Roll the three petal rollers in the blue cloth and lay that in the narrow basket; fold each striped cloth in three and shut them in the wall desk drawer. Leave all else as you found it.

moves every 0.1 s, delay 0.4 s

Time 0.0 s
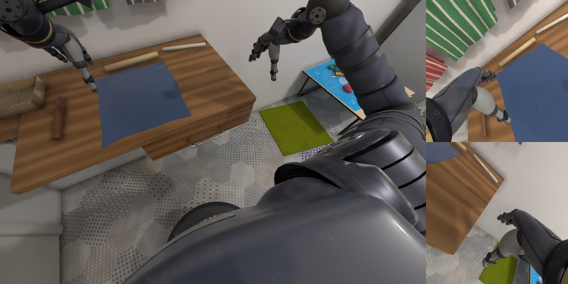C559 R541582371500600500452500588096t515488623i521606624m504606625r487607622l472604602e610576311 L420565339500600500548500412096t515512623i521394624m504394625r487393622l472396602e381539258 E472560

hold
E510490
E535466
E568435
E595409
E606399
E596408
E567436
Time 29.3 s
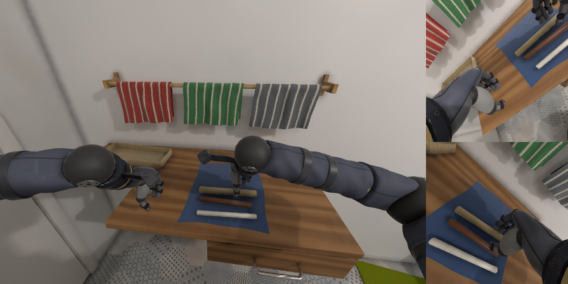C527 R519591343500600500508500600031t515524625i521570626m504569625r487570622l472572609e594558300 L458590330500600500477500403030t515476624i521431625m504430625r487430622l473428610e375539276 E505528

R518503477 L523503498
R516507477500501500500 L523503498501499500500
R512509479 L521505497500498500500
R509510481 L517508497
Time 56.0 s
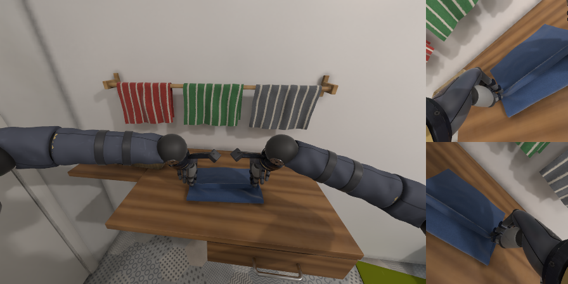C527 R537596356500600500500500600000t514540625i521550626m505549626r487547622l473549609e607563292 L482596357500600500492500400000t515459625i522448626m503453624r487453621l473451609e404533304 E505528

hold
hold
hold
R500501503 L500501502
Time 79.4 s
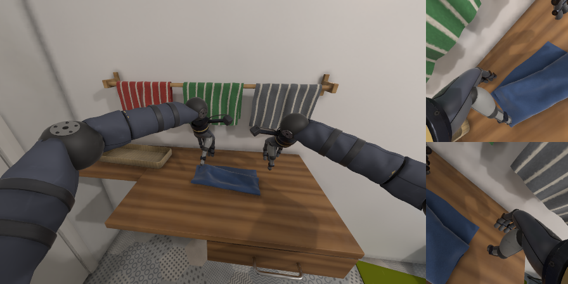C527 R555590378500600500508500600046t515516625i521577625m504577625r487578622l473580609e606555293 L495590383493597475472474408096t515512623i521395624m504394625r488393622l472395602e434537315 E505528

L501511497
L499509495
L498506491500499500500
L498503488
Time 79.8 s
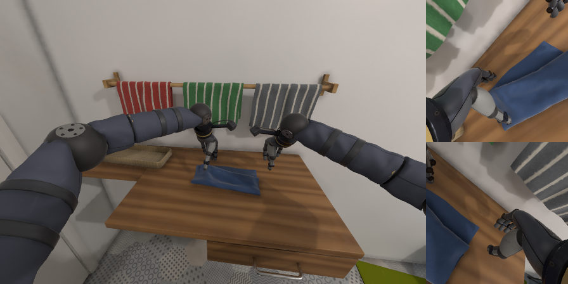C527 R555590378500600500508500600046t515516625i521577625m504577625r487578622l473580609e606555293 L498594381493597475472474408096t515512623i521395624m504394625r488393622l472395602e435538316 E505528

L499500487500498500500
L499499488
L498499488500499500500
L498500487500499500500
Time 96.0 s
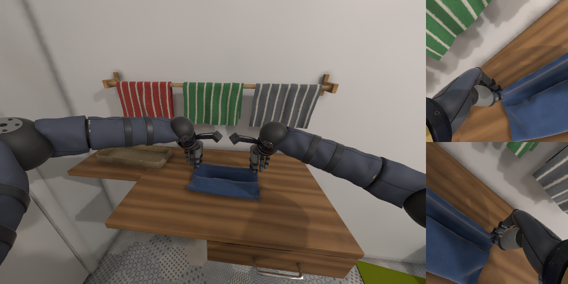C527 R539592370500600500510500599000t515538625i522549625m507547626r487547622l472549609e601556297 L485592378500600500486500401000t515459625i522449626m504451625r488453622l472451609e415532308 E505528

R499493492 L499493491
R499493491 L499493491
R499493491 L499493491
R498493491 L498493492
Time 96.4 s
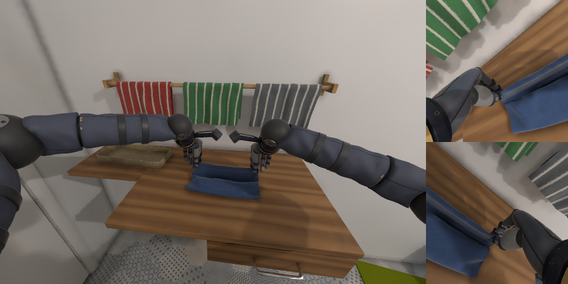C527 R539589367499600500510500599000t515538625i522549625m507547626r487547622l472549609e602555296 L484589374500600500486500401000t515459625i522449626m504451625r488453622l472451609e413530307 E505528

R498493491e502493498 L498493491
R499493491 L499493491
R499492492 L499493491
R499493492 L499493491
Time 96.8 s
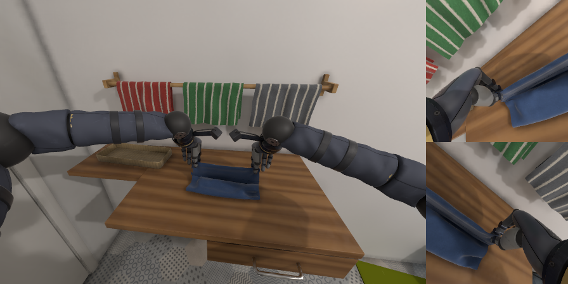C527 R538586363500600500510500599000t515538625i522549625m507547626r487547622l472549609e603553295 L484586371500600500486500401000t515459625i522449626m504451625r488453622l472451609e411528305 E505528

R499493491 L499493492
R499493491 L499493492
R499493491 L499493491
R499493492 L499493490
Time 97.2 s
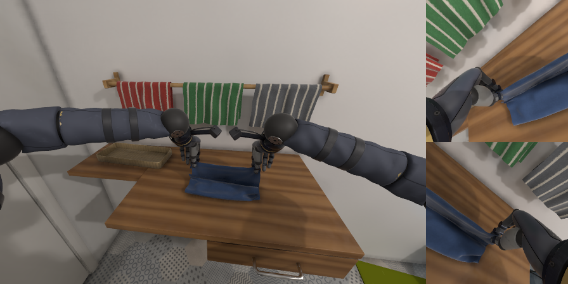C527 R538583359500600500510500599000t515538625i522549625m507547626r487547622l472549609e604551294 L483583367500600500486500401000t515459625i522449626m504451625r488453622l472451609e409526303 E505528

R499493492 L499493491
R499493491 L498493492
R499493492 L498494492
R499494493 L499494493
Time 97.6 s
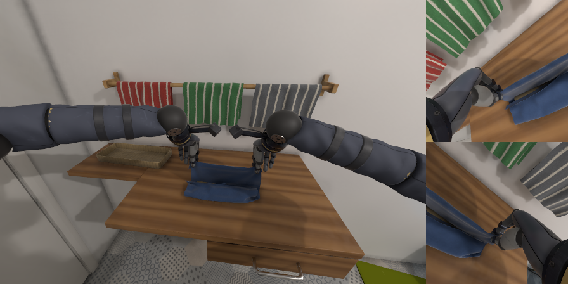C527 R537580355499600500510500599000t515538625i522549625m507547626r487547622l472549609e605550293 L483580363500600500487500401000t515459625i522449626m504451625r488453622l472451609e407525301 E505528

R499496494 L500495494
R499497496 L500496496
R500498498
hold
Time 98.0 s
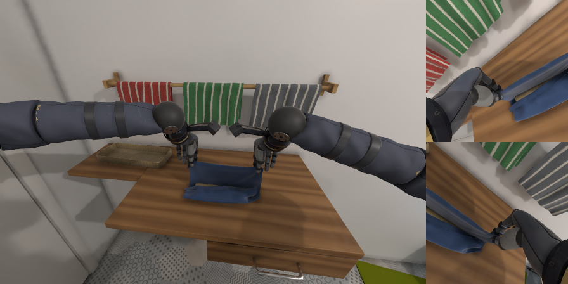C527 R537577352499600500510500599000t515538625i522549625m507547626r487547622l472549609e606548293 L482577360500600500486500401000t515459625i522449626m504451625r488453622l472451609e406524300 E505528

hold
hold
hold
hold
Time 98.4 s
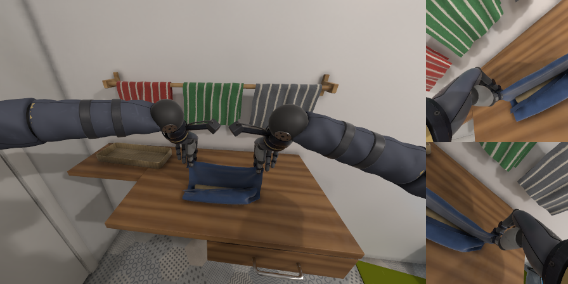C527 R537577351500600500510500599000t515538625i522549625m507547626r487547622l472549609e606548292 L482576359500600500486500401000t515459625i522449626m504451625r488453622l472451609e405523299 E505528

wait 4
R500501498 L499501497
R499502495 L499502495
R499504492 L499504492
R499505491 L499505491e497497496
R499505491 L498505490
R499505490 L498505490
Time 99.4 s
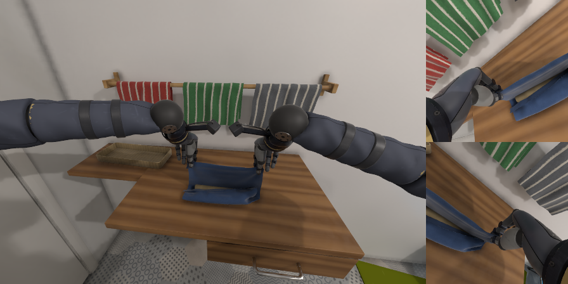C528 R537577350500600500510500599000t515538625i522549625m507547626r487547622l472549609e606548292 L482577358500600500486500401000t515459625i522449626m504451625r488453622l472451609e405523299 E505528

R498505490 L499505490
R498505490 L499505491
R499506490e502499498 L499505490
R499506491 L499505490
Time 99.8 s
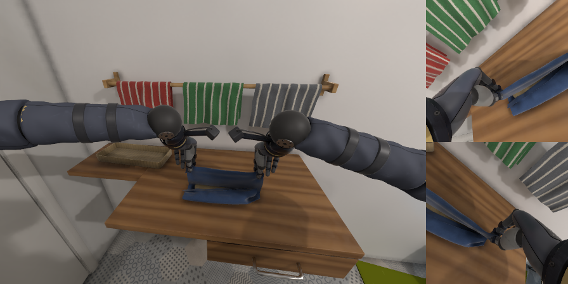C527 R536579346499600500510500599000t515538625i522549625m507547626r487547622l472549609e607549291 L481579353500600500486500401000t515459625i522449626m504451625r488453622l472451609e403523298 E505528

R499506491 L499506491
R499507491 L498507492
R499507492 L499507492
R499507492 L499507491
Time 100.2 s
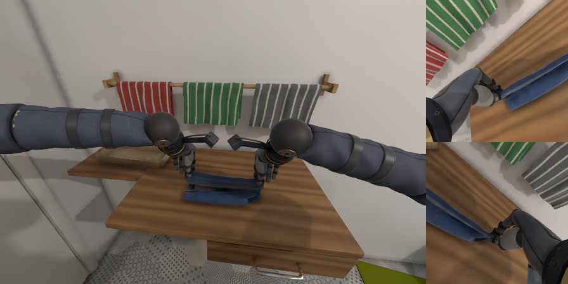C527 R535582342499600500510500599000t515538625i522549625m507547626r487547622l472549609e608549291 L481581349500600500486500401000t515459625i522449626m504451625r488453622l472451609e402523297 E505528

R499508492 L499508492
R499508492 L499508492
R499508493 L499508493
R499508493 L499508493
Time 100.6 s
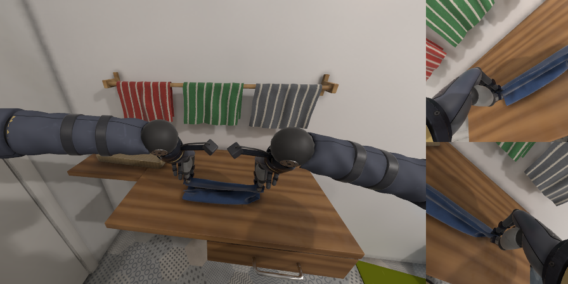C527 R535584339499600500510500599000t515538625i522549625m507547626r487547622l472549609e609551290 L481584346500600500486500401000t515459625i522449626m504451625r488453622l472451609e401524297 E505528

R499508493 L499509493
R499509493 L499509493
R499509494 L499509493
R500509494 L499509494
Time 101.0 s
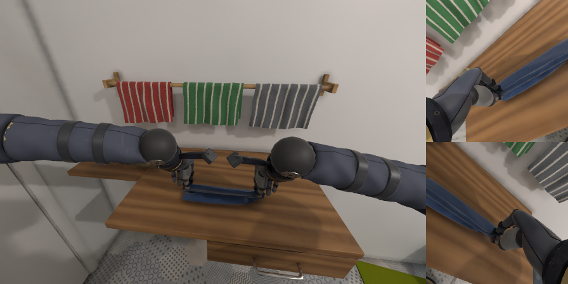C527 R535588335500600500510500599000t515538625i522549625m507547626r487547622l472549609e610553290 L480588343500600500486500401000t515459625i522449626m504451625r488453622l472451609e399525296 E505528

R500509494 L499510494
R499510495 L500510495
R499509496 L500509495
R499508496 L499508496
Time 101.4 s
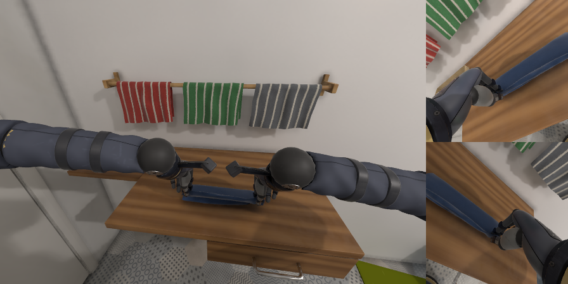C527 R534592333500600500510500599000t515538625i522549625m507547626r487547622l472549609e611555289 L480592340500600500486500401000t515459625i522449626m504451625r488453622l472451609e399527297 E505528

R499506496 L499506497
R500504497 L500504498
R500502499
hold
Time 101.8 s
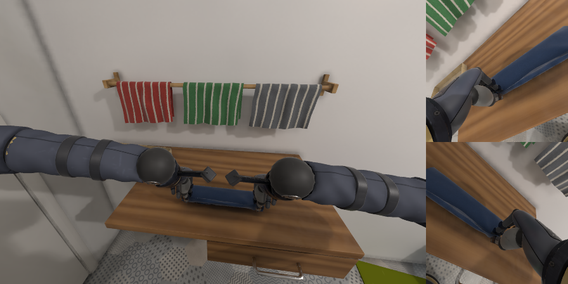C527 R534596331499600500510500599000t515538625i522549625m507547626r487547622l472549609e611557289 L479596338500600500486500401000t515459625i522449626m504451625r488453622l472451609e398528297 E505528

L500500499
hold
hold
hold
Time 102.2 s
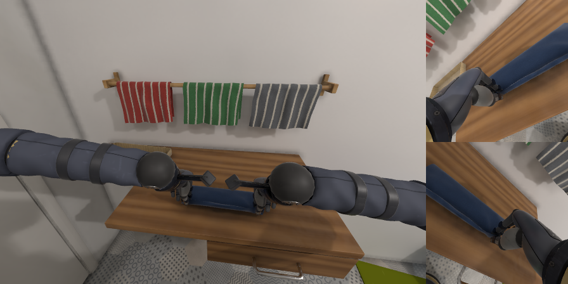C527 R534597330500600500510500599000t515538625i522549625m507547626r487547622l472549609e611557289 L479597337500600500486500401000t515459625i522449626m504451625r488453622l472451609e398529298 E505528

hold
hold
hold
hold
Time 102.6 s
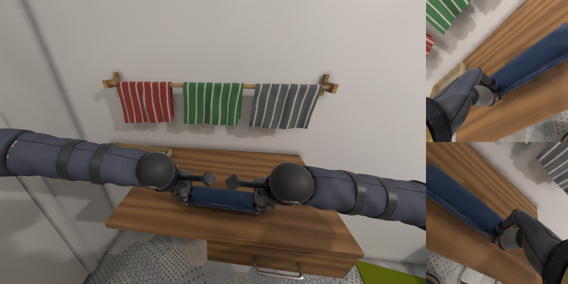C527 R534597330500600500510500599000t515538625i522549625m507547626r487547622l472549609e611557289 L479597337500600500486500401000t515459625i522449626m504451625r488453622l472451609e398529298 E505528

hold
hold
hold
hold
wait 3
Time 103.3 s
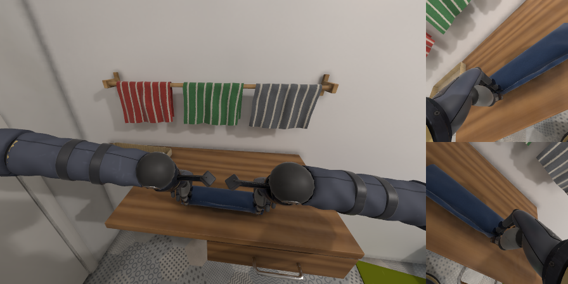C527 R534597330500600500510500599000t515538625i522549625m507547626r487547622l472549609e611557289 L479597337500600500486500401000t515459625i522449626m504451625r488453622l472451609e398529298 E505528

hold
R500500498t504534483i497482492m498491495r500501500l500502500 L500500499t504466482i497520491m501508496r499499500l500498500
R500500497t502518491i498495497m498500497r500507500l499505500 L499500497t502483492i498504498m500498499r499492501l499493501
R499500496t500497498i499511501m498513500r499517500l499516501e499495500 L499500496t500506499i499491500m500485501r500484501l499483501
R499500495t500487500i500517501m499518501r500519500l500517500e499496500 L499500495t500516500i500485500m500481501r500482500l500484500
R499500494t500484501i500517500m498515500 L499500495t500520500i500483499m501486500r501489499l501486499e500496498
R499501494t500489501i500511499m499510500r501507500l501507499 L499500495t500512500i500490499r500493499
R500500496i500504499l501505500 L500500496t500503500i500497499
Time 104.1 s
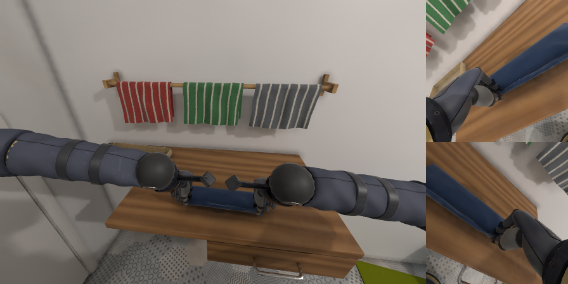C527 R534597329499600500510500599000t515539624i521551626m506549625r487551622l472552609e611557289 L479597336500600500486500401000t515458624i521446627m503448625r487448622l472447610e398529297 E505528

R500500497 L499501497i500501500
R500500499l500501500
Rt500501500 L500500499
hold
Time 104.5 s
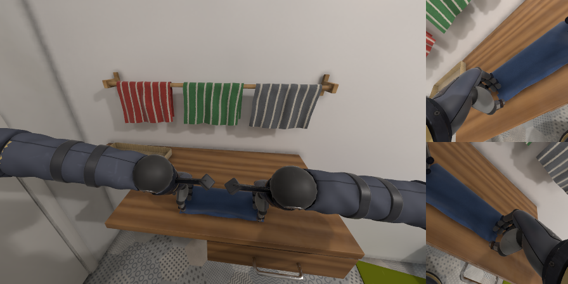C527 R533598327499600500510500599028t515525624i521568625m504567625r488568622l472569609e611556289 L479597334500600500486500401029t515475624i521431625m504432625r487433621l472430610e398528297 E505528

hold
R499499497 L500499498
R499498493 L499498495
R500497490 L498498491
R501497489 L497497489
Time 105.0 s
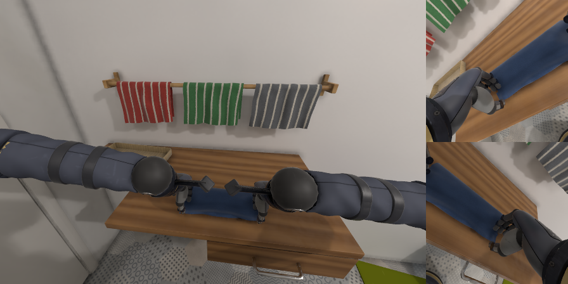C527 R533598326499600500510500599028t515525624i521569625m504569625r488569622l472570609e611556289 L479597334500600500486500401028t515475624i521432625m504432625r487432621l472429609e398528297 E505528

R503494491 L496494491
R506492494 L494492494
R508491497 L493491498
R509491500 L493491501
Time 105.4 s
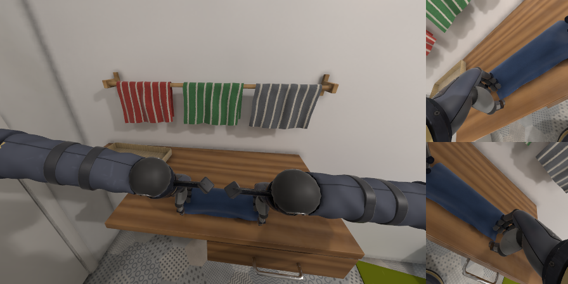C527 R533597324500600500510500599028t515525624i521569625m504569625r488569622l472570609e611556289 L478597332500600500486500401028t515475624i521432625m504432625r487432621l472429609e397528296 E505528

R510491501 L493491502
R510491501 L493490503
R509492501 L494491503
R508493501 L494492502
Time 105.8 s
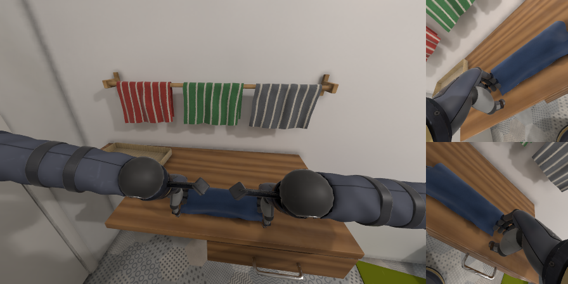C527 R536594321499600500510500599028t515525624i521569625m504569625r488569622l472570609e614554286 L476593329500600500486500401028t515475624i521432625m504432625r487432621l472429609e393527292 E505528

R506494501 L495494502
R504495501 L496496501
hold
hold
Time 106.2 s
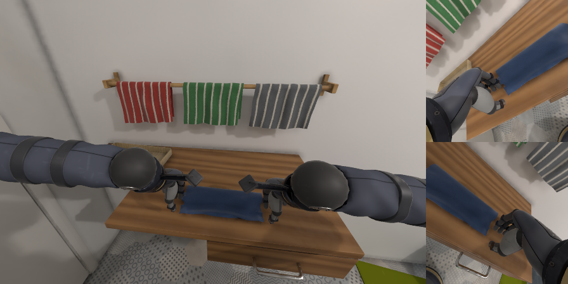C527 R540590322499600500510500599028t515526624i521569625m504569625r488569622l472570609e617553283 L473589330500600500486500401028t515475624i521432625m504432625r487432621l472429609e390527289 E505528

hold
R509499499500499499500t500491500i500508500m500509500r500509500l500509500
R518497498500498499500t500484500i500516500m500515500r500515500l500516500 L500500500
R527496498500497500500m500513500r500514499
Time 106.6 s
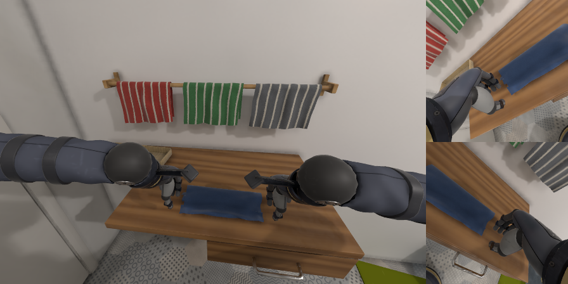C527 R541588322499600500510500599028t515525624i521569625m504569625r488569622l472570609e618553282 L472588331500600500486500401028t515475624i521432625m504432625r487432621l472429609e389527289 E505528

R533495498500497501500m500507500
R536494498500496500500i500502500
R536494497500496500500l500501500e522500459
R536495498500496500500
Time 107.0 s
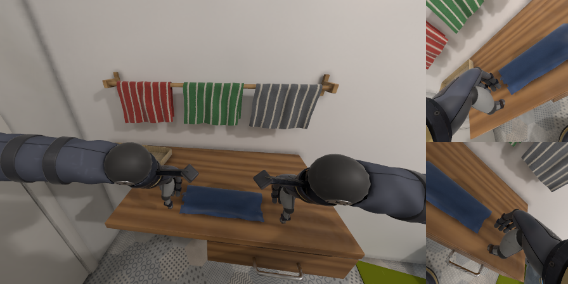C527 R548587322500600500507500600055t515512624i521582625m504582626r488582622l472585610e624554275 L472588331500600500486500401028t515475624i521432625m504432625r487432621l472429609e389527289 E505528

R536495498500497500500
R536494498500497500500
R535494498500496500500
R535494497500496500500
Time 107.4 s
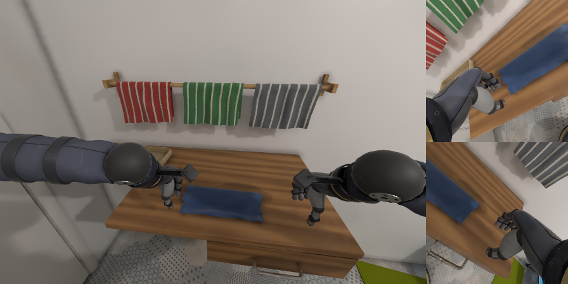C527 R564585321500600500502500600060t515509624i521584625m504584626r488585621l472587609e633554258 L472588331500600500486500401028t515475624i521432625m504432625r487432621l472429609e389527289 E505528

R535495497500496500500
R533495498500497500500
R529496499500497500500
R523496499
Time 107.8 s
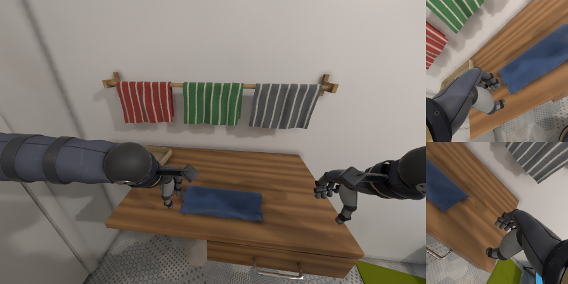C527 R577583320500600500497500600060t515509624i521584625m504584626r488585621l472587609e637556246 L472588331500600500486500401028t515475624i521432625m504432625r487432621l472429609e389527289 E505528

R516497499500499500500
R508499499500499500500
R502500500
R500500500
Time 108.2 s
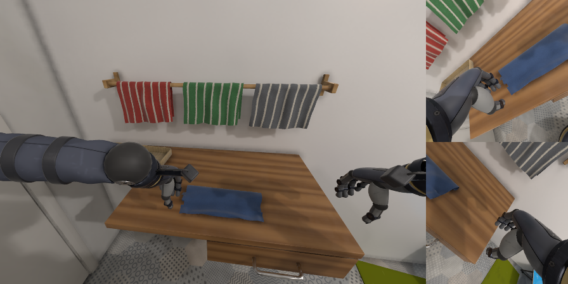C527 R592581319500600500492500600060t515509624i521584625m504584626r488585621l472587609e639557233 L472588331500600500486500401028t515475624i521432625m504432625r487432621l472429609e389527289 E505528

hold
hold
L501500499499500499500
L504502497497500497500
L508505493495499495500e501500501
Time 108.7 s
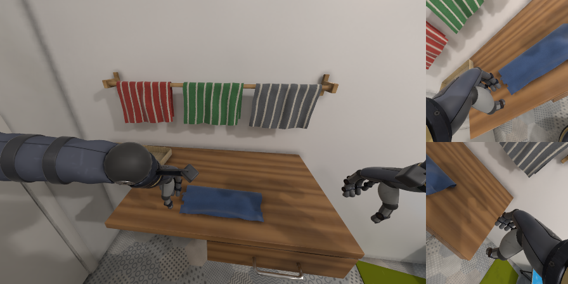C527 R594580319500600500491500600060t515509624i521584625m504584626r488585621l472587609e639557231 L472588331500600500486500401028t515475624i521432625m504432625r487432621l472429609e389527288 E505528

L512507489492499492500e501500501
L516508485489498489500e500503502
L519508481486497487500e500506504
L523507477483496484500e500508504
L527505474480494481500e500509504
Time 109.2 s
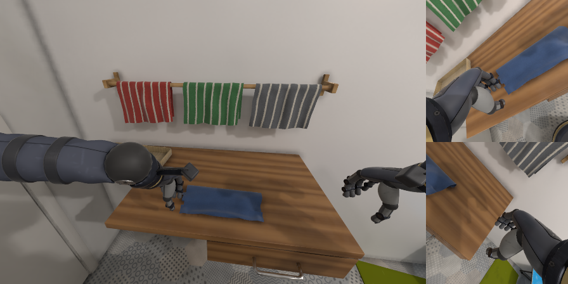C527 R594580319500600500491500600060t515509624i521584625m504584626r488585621l472587609e639557231 L474589329504600496487496401028t515475624i521432625m504432625r487432621l472429609e390527289 E505528

L531502472477492479500e500510505
L533497471474491478500e500512506
L535490472471489476500e499512505
L536483475468486474500e499514505
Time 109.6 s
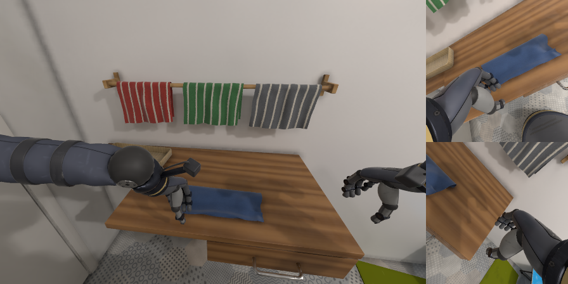C527 R594581319500600500491500600060t515509624i521584625m504584626r488585621l472587609e639557231 L483592320524594477489479403028t515475624i521432625m504432625r487431621l472429609e390529290 E505528

L536476480465482474500e500515506
L535469487462480474500e499515506
L533463497458477473500e500516506
L530458509455474473500e501516506
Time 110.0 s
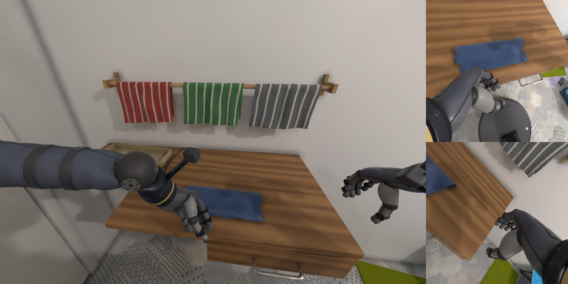C527 R594580319500600500491500600060t515509624i521584625m504584626r488585621l472587609e639557231 L498590307556567451489448415028t515475624i521432625m504432625r487431621l472429609e390533293 E505528

L526456521451472473500e503515507
L521455534447470473500
L514458547443469473500
L507464555441469473500
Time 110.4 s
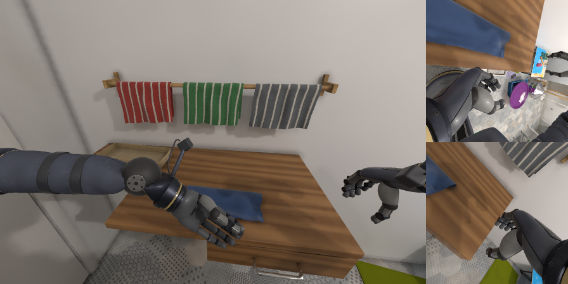C527 R594580319500600500491500600060t515509624i521584625m504584626r488585621l472587609e639557231 L515575301587510451482415451028t515475624i521432625m504432625r487431621l472429609e390539295 E505528

L501473558440469472500
L496482557440470472500
L492493553440472471500e515507512
L489502547442474470500e515504511
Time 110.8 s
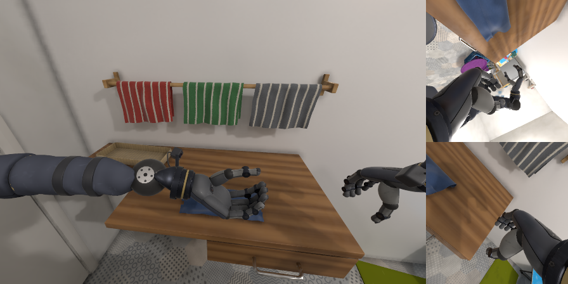C527 R594580319500600500491500600060t515509624i521584625m504584626r488585621l472587609e639557231 L524552320586452518450415516028t515475624i521432625m504432625r487431621l472429609e394546300 E505528

L488510539445474470500e515504511
L487517531447474471500e517506511
L487522523450474472500e515506510
L487525515453473473500e516504509
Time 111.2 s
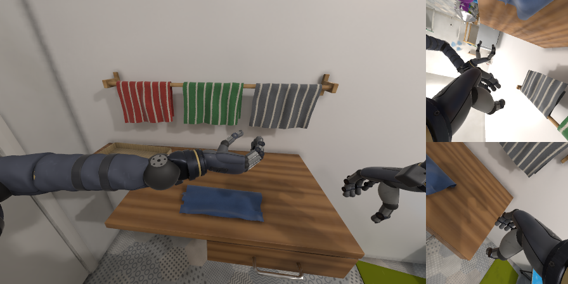C527 R594580319500600500491500600060t515509624i521584625m504584626r488585621l472587609e639557231 L520547347545474585412473538028t515475624i521432625m504432625r487431621l472429609e400548305 E505528

L489528506456473475500e516504509
L490528499459473478500e517505509
L490526493463474481500e515504507
L491525489467474483500e513504506
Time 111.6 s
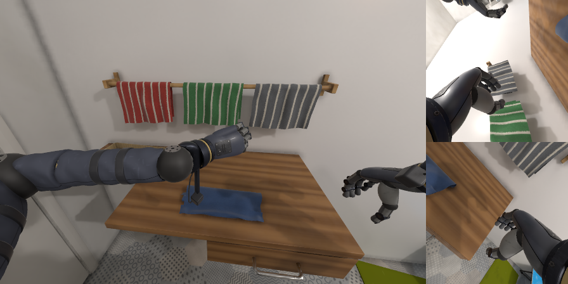C527 R594581319500600500491500600060t515509624i521584625m504584626r488585621l472587609e639557231 L514557359510535593405531499028t515475624i521432625m504432625r487431621l472429609e406550309 E505528

L492522486470475486500
L492518484473477489500
L493516483477479492500
L493513484480480494500
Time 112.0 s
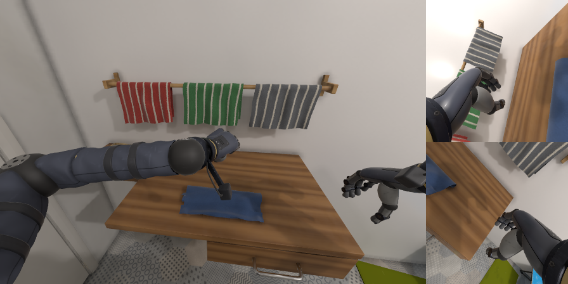C527 R594580319500600500491500600060t515509624i521584625m504584626r488585621l472587609e639557231 L508571357498581559429541442028t515475624i521432625m504432625r487431621l472429609e412552312 E505528

L494511484483483496500
L495508486486486498500
L496506488489488499500
L497504491492491499500
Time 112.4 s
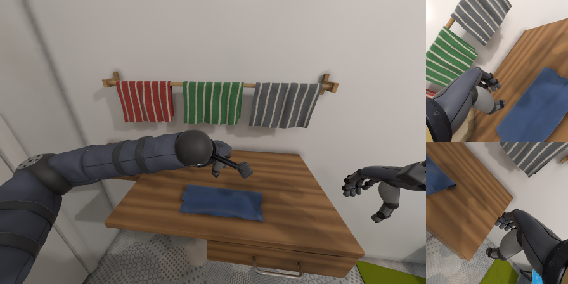C527 R594580319500600500491500600060t515509624i521584625m504584626r488585621l472587609e639557231 L505579349499597524460521411028t515475624i521432625m504432625r487431621l472429609e417554314 E505528

L497503493494494499500
L498502496496497500500
hold
hold
